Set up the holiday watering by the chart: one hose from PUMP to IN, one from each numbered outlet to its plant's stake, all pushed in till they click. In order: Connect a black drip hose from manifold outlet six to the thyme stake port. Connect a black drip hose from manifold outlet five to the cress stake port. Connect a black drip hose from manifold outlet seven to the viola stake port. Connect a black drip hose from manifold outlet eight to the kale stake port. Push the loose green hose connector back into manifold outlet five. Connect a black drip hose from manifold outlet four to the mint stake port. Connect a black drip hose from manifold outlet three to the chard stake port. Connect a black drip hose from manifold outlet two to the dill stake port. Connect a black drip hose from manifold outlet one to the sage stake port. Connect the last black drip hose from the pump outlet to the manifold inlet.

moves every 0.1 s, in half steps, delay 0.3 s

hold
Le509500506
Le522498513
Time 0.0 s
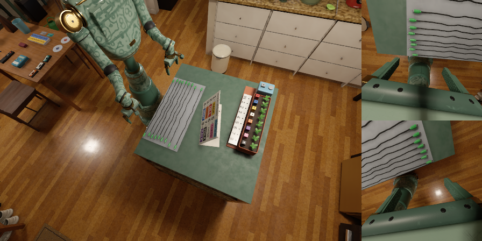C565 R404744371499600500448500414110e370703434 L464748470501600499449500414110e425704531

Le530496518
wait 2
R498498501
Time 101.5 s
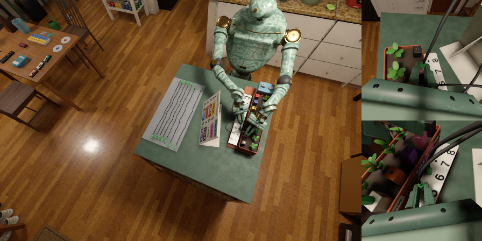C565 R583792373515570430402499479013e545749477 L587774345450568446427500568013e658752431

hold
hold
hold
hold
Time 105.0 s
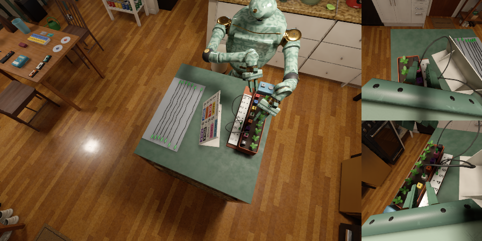C565 R597740407514571431402500479023e530726478 L593737351450568446427500568023e661739426

L501498502
R501492502e498488504 L501490502e501492502
R500476503e499466508 L502472503e499474506
R500458503e499446513 L501454504498500501500e495458511
R501446504e502438513 L501446504e492448513
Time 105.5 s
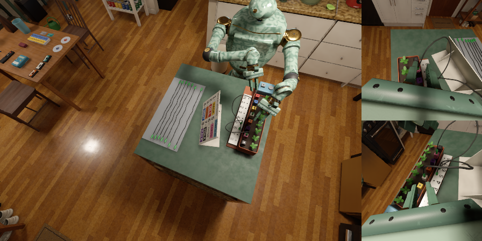C565 R597738407514571431402500479023e530724477 L593737351450568446427500568023e661739426

R501446502e504440512 L501448502e489446513
R500454500e504446512 L500454500e489448513
R499466498e503456510 L499468498e489456513
Re500472507 Le493476510
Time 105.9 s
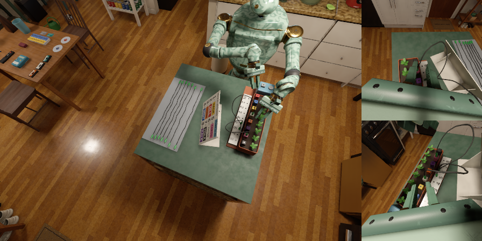C565 R597732407514571431402500479023e530714479 L593730352450568446427500568023e660731428

hold
L500504500502500499500
L499498498
hold
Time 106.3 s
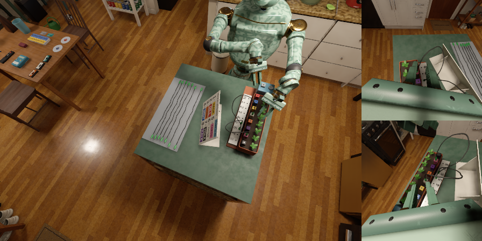C565 R597723407514571431402500479023e531705482 L593721352450568446427500568023e658722431

hold
B500498500
B499494499
B499489498
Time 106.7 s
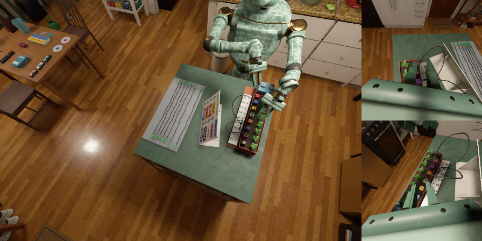C565 R597723407514571431402500479023e531705482 L593722351450568447427500568023e658722431

B498483497
B498478497
B497473496
B496468495
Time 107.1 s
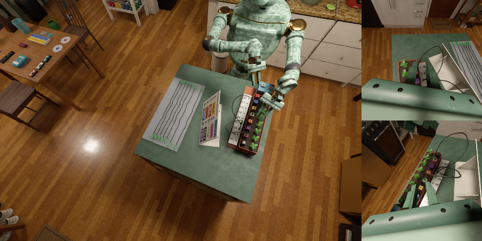C565 R595723408514571431402500480023e528705483 L591722352450568447427500569023e655722432

B496463494
B496458493
B495453492
B494450492
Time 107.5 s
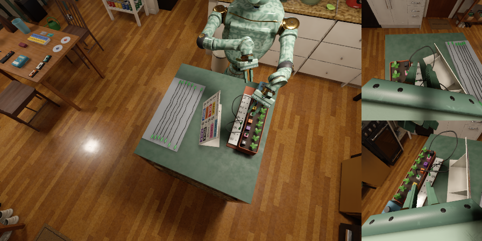C565 R584723414513571431402500481023e518705490 L579722358449568447428500569023e644722437

B494447492
B494444491
B493441490
B493438490
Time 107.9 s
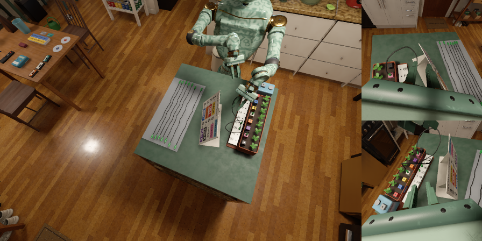C565 R564723424512571430401500483023e500705502 L558722369448568449430500571023e625722446

B493437490
B493436490
B493435489
B493434489
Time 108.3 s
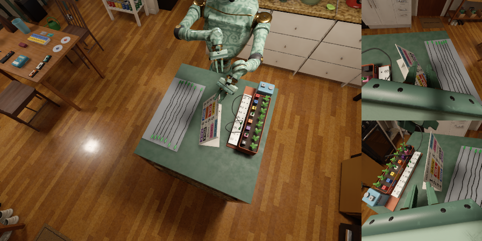C565 R539723438510571430401500486023e477705517 L531722383447568450432500573023e601722458

B492435490
B492435490
B493436490
B493438490
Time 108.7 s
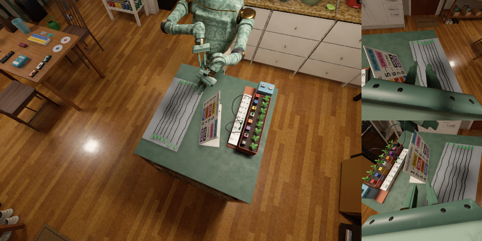C565 R515723453508571430401500488023e452705535 L506722397445568451434500575023e574722472

B493441490
B494443491
B494446491
B494449492
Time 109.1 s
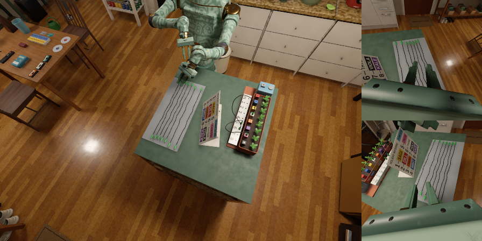C565 R486723472506571430400500492023e429705554 L474722417444568453436500577023e549722488

B495453492
B496456493
B496461494
B496466495
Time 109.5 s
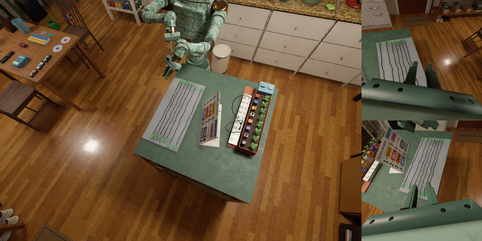C565 R463723487504571429400500494023e409705571 L451722432443568455438500579023e527722501

B497471495
B497476496
B498481497
B499487498
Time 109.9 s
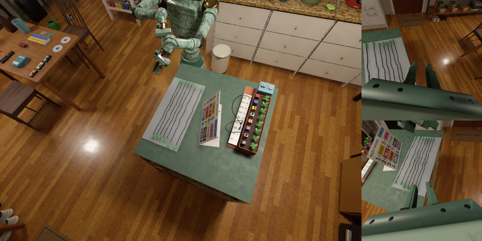C565 R448723498503571429400500496023e395705583 L434722444442568456440500580023e512722511

B499493499
B500496501
B502495508
B506492519
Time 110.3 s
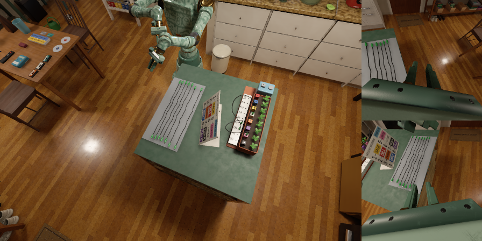C565 R440723504502571429400500497023e388705589 L426722450441568456440500580023e504722516

B510486531
R499500498 B513481542
B516477551
B520473560
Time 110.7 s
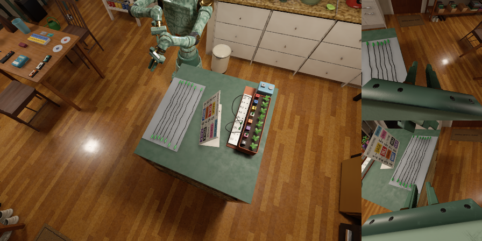C565 R441723503504571429400500495023e386705587 L428722449442568455438500579023e504722517

B523469568
B524467573
B525466576
B526465578
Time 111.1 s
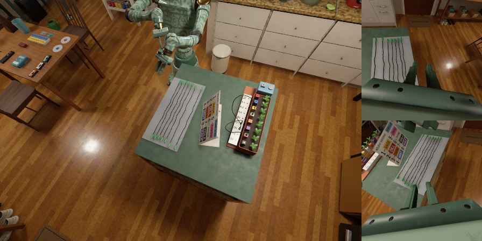C565 R448723497514571431402500480023e382705572 L444722441450568447428500569023e509722520

B526465579
B526465577
B524467573
B522470568
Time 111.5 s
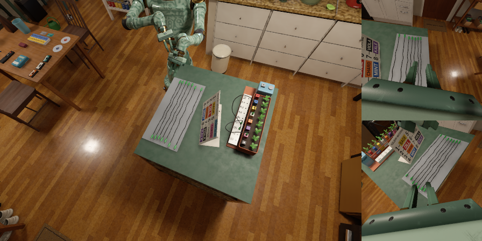C565 R461723489529571435409500459023e380705548 L469722434462568437414500551023e516722525

B520473560
B517476552
B513480542
B510485532
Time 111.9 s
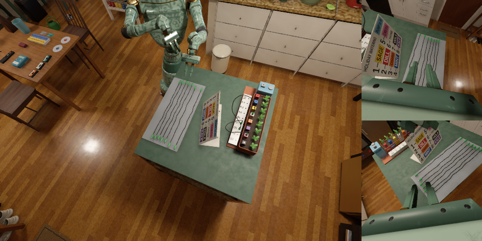C565 R475723485542571443420500441023e384705525 L494722432477568431405500532023e521722531

B507491520
B503495509
B502494508
B504487518
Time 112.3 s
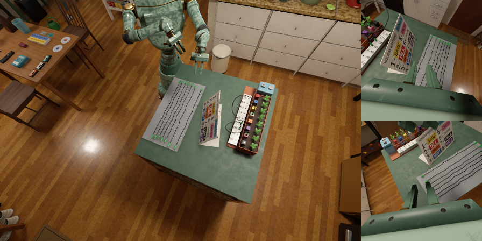C565 R484723483549571449428500431023e388705511 L510722434486568428402500519023e523722536

B508476531
B512467544
B516459555
B518452564
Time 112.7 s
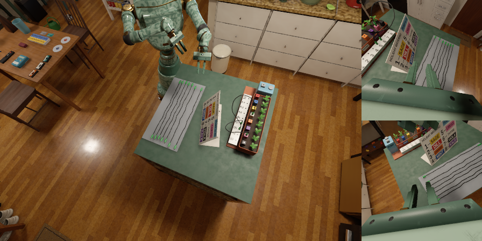C565 R486723484551571451431500428023e389705507 L514722435489568428401500515023e523722537

B520447571
B522444576
B523442578
B523442577
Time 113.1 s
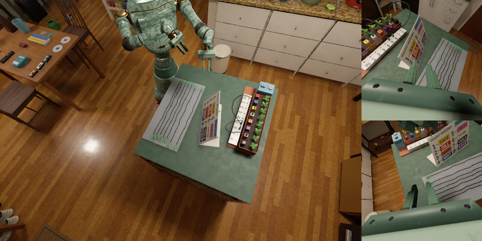C565 R490723483558571459443500418023e390705492 L525722440500568427400500500023e518722542

B522445574
B520449568
B517455559
B514463549
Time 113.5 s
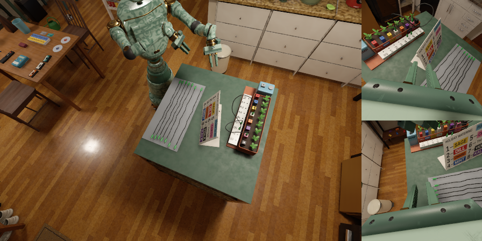C565 R494723484565571471460500408023e396705471 L537722448514568428402500480023e509722548

B510472538
B506481525
B503491512
B501495504
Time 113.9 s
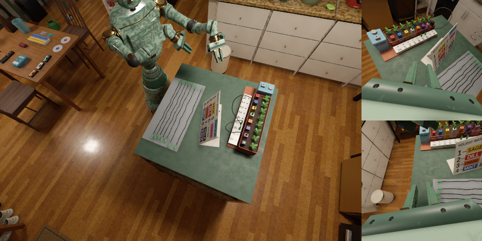C565 R499723485569571485479500402023e404705455 L548722459529568433408500461023e502722551

B499491504
B498483508
B498475511
B498468515
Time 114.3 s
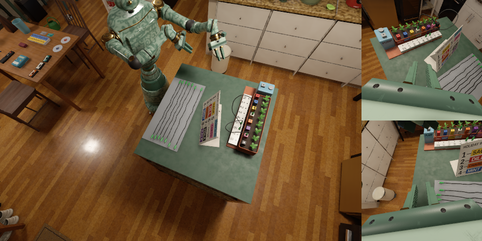C565 R500723486570571489484500401023e407705451 L551722462532568434410500456023e500722551

B497461519
B497455522
B497450524
B497445526
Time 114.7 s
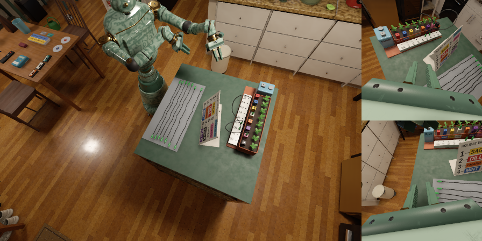C565 R495723483570571491487500401023e403705445 L546722461534568435412500453023e493722548

B497441528
B497439529
B496437530
B496436531
